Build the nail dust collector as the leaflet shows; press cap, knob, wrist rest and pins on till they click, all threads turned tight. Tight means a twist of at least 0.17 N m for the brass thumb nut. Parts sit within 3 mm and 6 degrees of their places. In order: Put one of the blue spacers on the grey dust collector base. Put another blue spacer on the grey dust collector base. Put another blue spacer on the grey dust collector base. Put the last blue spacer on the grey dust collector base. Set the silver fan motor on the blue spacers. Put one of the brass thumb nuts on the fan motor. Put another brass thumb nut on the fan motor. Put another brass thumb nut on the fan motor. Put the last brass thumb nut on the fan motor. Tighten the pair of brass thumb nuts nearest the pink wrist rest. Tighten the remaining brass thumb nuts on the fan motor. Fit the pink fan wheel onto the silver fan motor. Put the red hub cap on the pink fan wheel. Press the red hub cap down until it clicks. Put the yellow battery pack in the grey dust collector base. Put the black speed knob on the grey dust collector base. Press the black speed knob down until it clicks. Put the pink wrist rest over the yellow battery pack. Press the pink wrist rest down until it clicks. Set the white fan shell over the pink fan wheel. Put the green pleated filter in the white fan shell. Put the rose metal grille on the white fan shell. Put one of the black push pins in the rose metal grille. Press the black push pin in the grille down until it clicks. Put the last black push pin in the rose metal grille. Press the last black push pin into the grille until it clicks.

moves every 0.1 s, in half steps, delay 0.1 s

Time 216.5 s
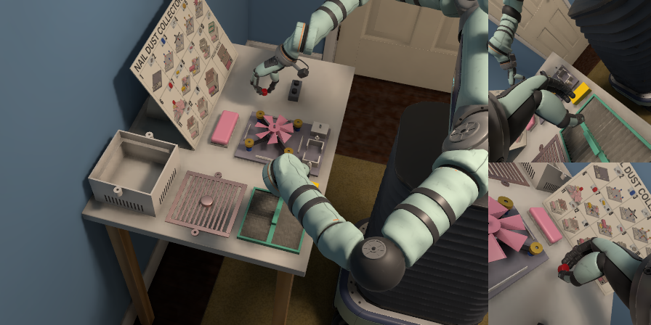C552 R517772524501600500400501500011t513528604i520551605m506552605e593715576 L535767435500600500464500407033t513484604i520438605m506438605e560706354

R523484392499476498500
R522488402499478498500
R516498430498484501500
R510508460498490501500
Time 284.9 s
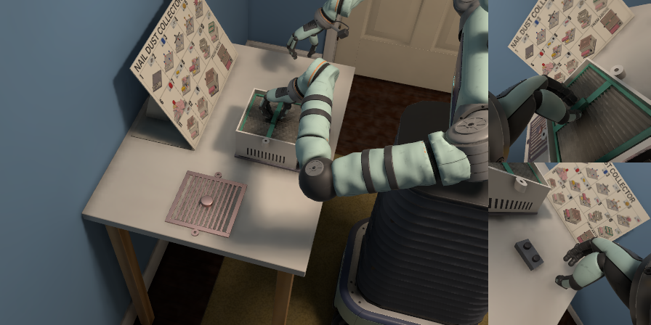C552 R544767560500600500400500497029t513518604i520560605m505560605e628699596 L522763494496600502597504474016t512476605i520447606m506446606e543726412

L501484497
L501490497i501499500
hold
L501500497
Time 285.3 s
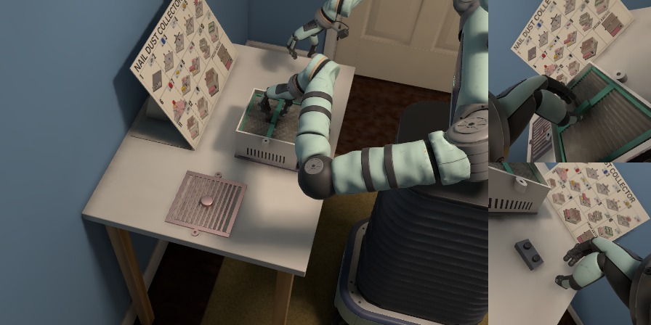C552 R544767560500600500400500497029t513518604i520560605m505560605e628699596 L522760495496600502597504474026t512480605i520441606m506441606e542725412

hold
L501498497t500502500i500498500m500498500
L500482496500502500500t500507500i500492500m500493500
L493468488500506500500t500509500i500491500m500492500
L469476460500512500500
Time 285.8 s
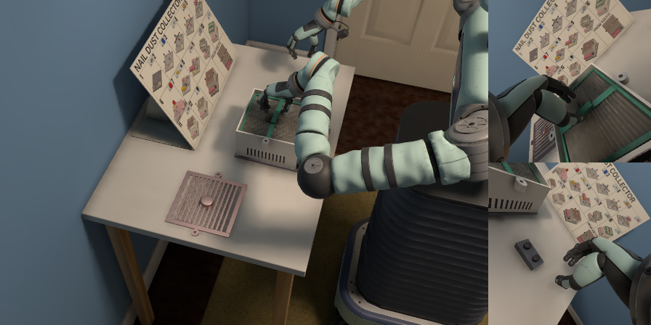C552 R544767560500600500400500497029t513518604i520560605m505560605e628699596 L522757494496600502596504473034t512484605i520437606m506437606e542724412

L445494432499516498500
L434510415499518498500
L432520412499518498500
L430524413499518498500
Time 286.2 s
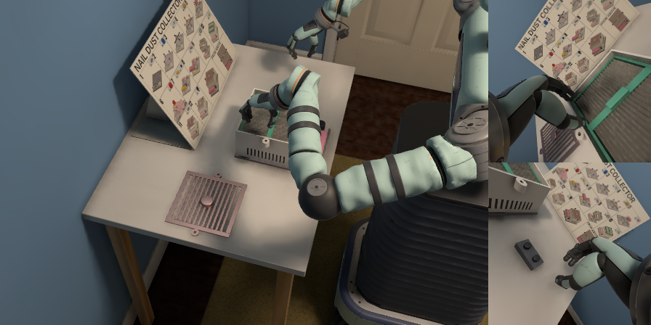C552 R544767560500600500400500497029t513518604i520560605m505560605e628699596 L512756482497600502593503463044t512489605i520432606m506433606e541721398

L431524415499518498500
L433524414498518501500
L433524414498516501500
L432528416499516498500
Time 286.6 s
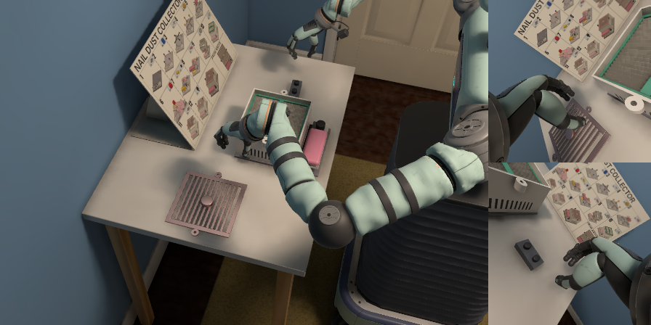C552 R544767560500600500400500497029t513518604i520560605m505560605e628699596 L494761461499600501586502449044t512489605i520432606m506433606e545720381

L434534420499518498500
L444550430498518501500
L459562445498516501500
L477554469500512500500
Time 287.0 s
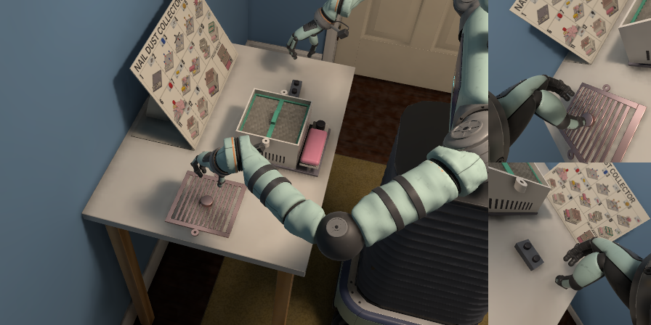C552 R544767560500600500400500497029t513518604i520560605m505560605e628699596 L481771444500600500579500439044t512489605i520432606m506433606e548720375

L492540489
L501520497498502501500
L504506500498502501500
hold
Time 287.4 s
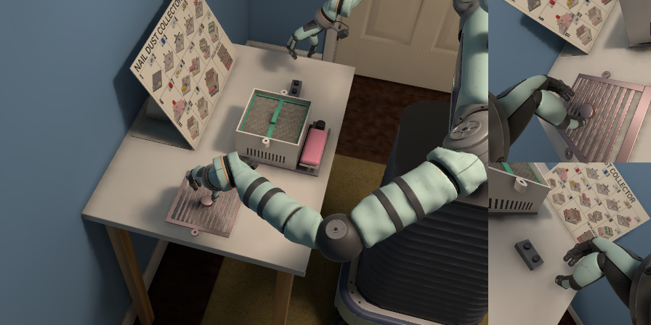C552 R544767560500600500400500497029t513518604i520560605m505560605e628699596 L478778442500600500576500435044t512489605i520432606m506433606e549723376

hold
L502502499
hold
L503502501
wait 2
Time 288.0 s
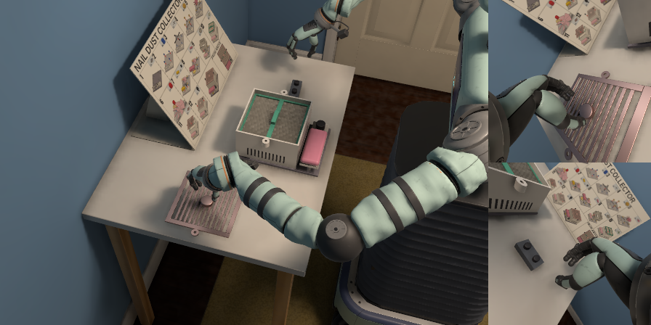C552 R544767560500600500400500497029t513518604i520560605m505560605e628699596 L479778442500600500576500435044t512489605i520432606m506433606e549723376

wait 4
L500524500
L500546500t501496500i500503500m500503500
L502544499t501495500i500502500
L502532499t501491499i499504500m500505499
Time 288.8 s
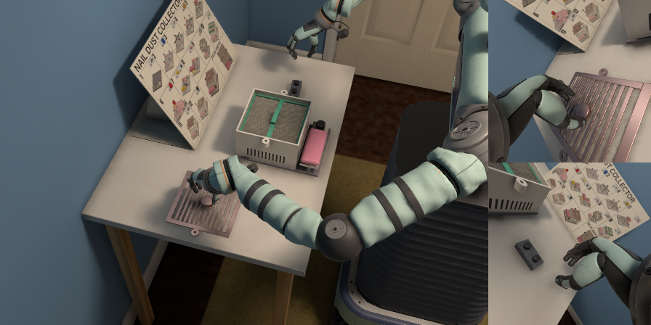C552 R544767560500600500400500497029t513518604i520560605m505560605e628699596 L478783442500600500576500435043t512489605i520433606m506433606e549726378

L502518499t500498500i500501500m500502500
Lt500501500i500501500
Lm500499500
L502502499t500498500i500503500m500503500
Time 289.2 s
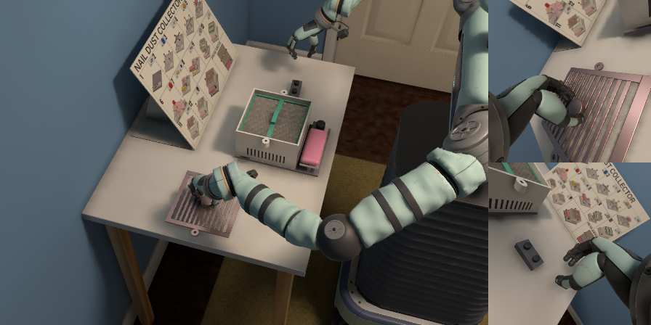C552 R544767560500600500400500497029t513518604i520560605m505560605e628699596 L478787442500600500576500435036t513485604i520435606m506436606e550728379

Lt500495500i500506500m500506500
Lm500505500
Lt500495500i500506500m500505500
Lt500501500i500506500m500506500
Lt500502500i500504500m500501500
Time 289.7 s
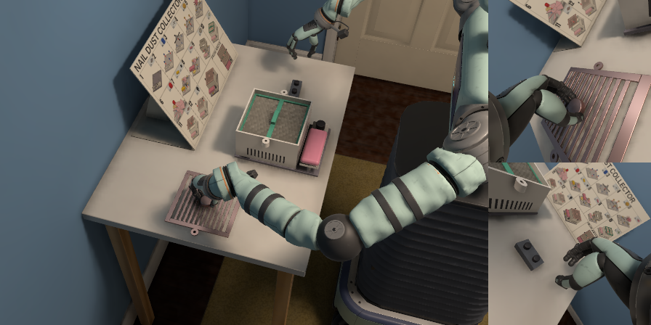C552 R544767560500600500400500497029t513518604i520560605m505560605e628699596 L478787442500600500576500435027t513481605i520441606m506441606e550728379

Lt500494499i499503499m500502499
Lt501486497i499503499m500503498
Lt501481495i499505498m499506497
Lt501484496i499506498
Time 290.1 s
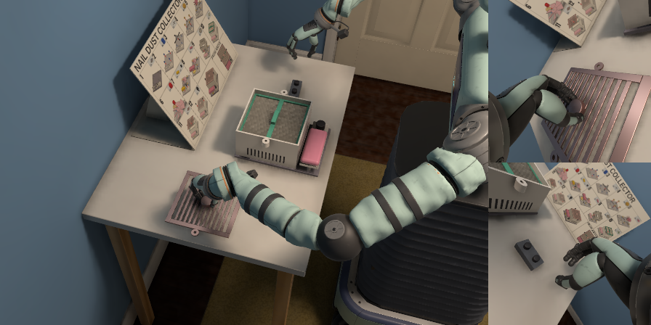C552 R544767560500600500400500497029t513518604i520560605m505560605e628699596 L478787442500600500576500435025t513481605i520443606m506443605e550728379

Lt501485496i499508498m499508497
hold
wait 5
L504480498
L504458498
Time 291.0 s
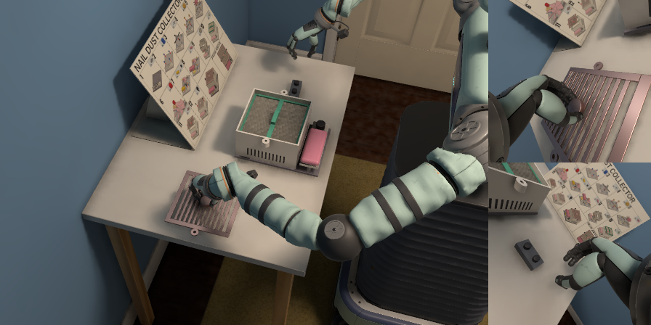C552 R544767560500600500400500497029t513518604i520560605m505560605e628699596 L478787442500600500576500435024t513480604i520443605m505444605e550728379

L502432499e489460483
L502410504e486448483
L508402507
L516406516
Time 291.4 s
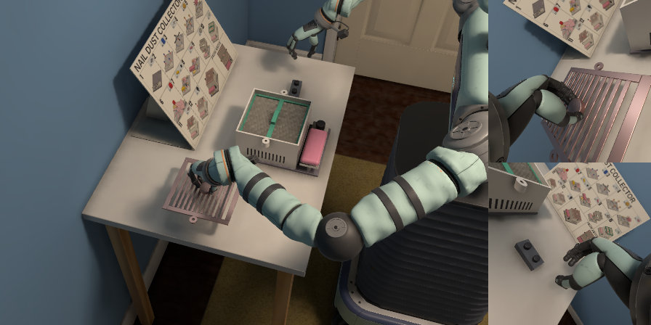C552 R544767560500600500400500497029t513518604i520560605m505560605e628699596 L478773442500600500576500435024t513480604i520443605m505444605e548721375

L533422536
L548440556
L558466569500502500500
L565488574
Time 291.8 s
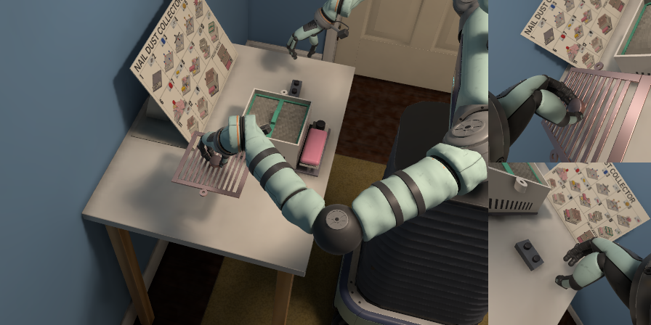C552 R544767560500600500400500497029t513518604i520560605m505560605e628699596 L486755452500600500576500435024t513480604i520443605m505444605e546713374

L566498576
L566502576
L566502576
L566502576502502499500
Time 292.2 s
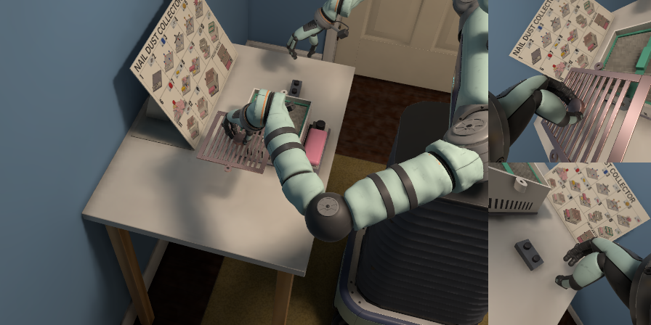C552 R544767560500600500400500497029t513518604i520560605m505560605e628699596 L501754469500600500576500435024t513480604i520443605m505444605e543714382

L566502576
L568504575
L564506572
L558510564
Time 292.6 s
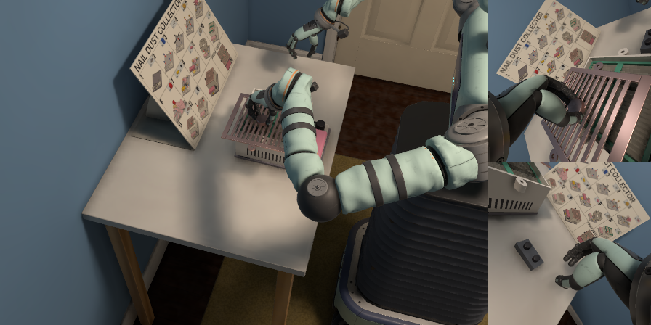C552 R544767560500600500400500497029t513518604i520560605m505560605e628699596 L513755484500600500575500434024t513480604i520443605m505444605e540716394

L540512544
L521514523500502500500
L511510508t500485496m501507498
hold
